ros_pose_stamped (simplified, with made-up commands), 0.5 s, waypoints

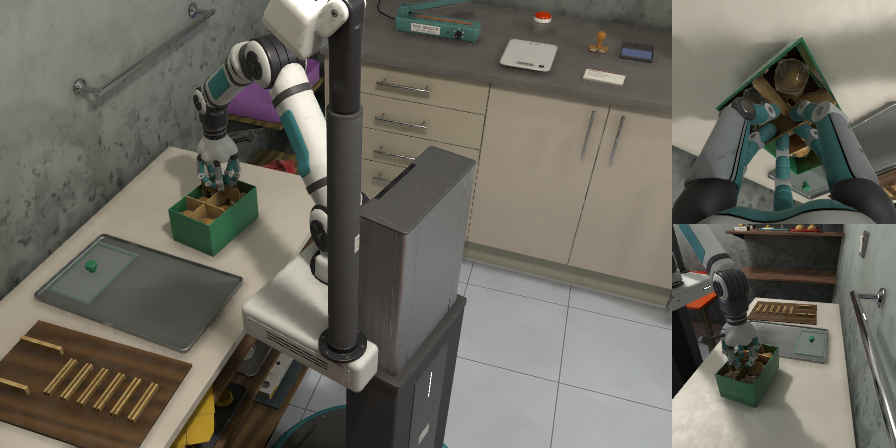R 597 -197 134, 0 1 -100, -6 100 1, 24, tips 0 -21 147, 21 -3 147, 13 14 146, -13 14 146, -20 -3 146. Base. Camera -548 921 1223, 45 -65 -62, -82 -57 0
pose: {position: {x: 0.5966, y: -0.1974, z: 0.1336}, orientation: {x: 0.031, y: -1.000, z: -0.003, w: 0.002}}
gripper: {position: 0.0241}
thumb: {thumb_x: 0.0000, thumb_y: -0.0215, thumb_z: 0.1466}
index: {index_x: 0.0206, index_y: -0.0030, index_z: 0.1466}
middle: {middle_x: 0.0128, middle_y: 0.0142, middle_z: 0.1461}
ring: {ring_x: -0.0131, ring_y: 0.0144, ring_z: 0.1462}
little: {little_x: -0.0198, little_y: -0.0027, little_z: 0.1464}
base: {forward: 0.0000, left: 0.0000, turn_left: 0.000}

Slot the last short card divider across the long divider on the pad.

pose: {position: {x: 0.5966, y: -0.1979, z: 0.1417}, orientation: {x: 0.031, y: -1.000, z: -0.004, w: 0.003}}
gripper: {position: 0.0264}
thumb: {thumb_x: 0.0000, thumb_y: -0.0218, thumb_z: 0.1464}
index: {index_x: 0.0209, index_y: -0.0058, index_z: 0.1466}
middle: {middle_x: 0.0130, middle_y: 0.0170, middle_z: 0.1469}
ring: {ring_x: -0.0133, ring_y: 0.0166, ring_z: 0.1468}
little: {little_x: -0.0204, little_y: -0.0067, little_z: 0.1463}
base: {forward: -0.0001, left: -0.0001, turn_left: 0.000}
